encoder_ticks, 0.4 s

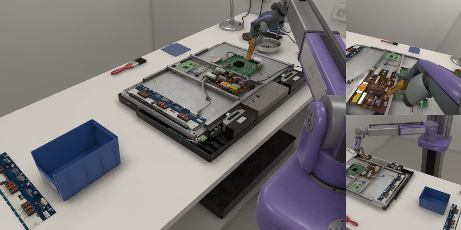R joints 53 92 295 38 -85 -36, 621 -531 1031, -4 45 -89, 98 -14 -12, 2, tips 16 30 121, 16 63 122, 7 32 70, -8 29 64, -17 30 57. Torso joints 689. Camera -45 626 1596, 57 -56 -59, -71 -70 -2
2651,3096,295,2480,1083,1643,2,16,30,121,16,63,122,7,32,70,-8,29,64,-17,30,57,689

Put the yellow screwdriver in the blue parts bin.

2652,3096,296,2480,1082,1643,0,20,62,106,22,31,110,7,32,70,-8,29,63,-16,31,57,689
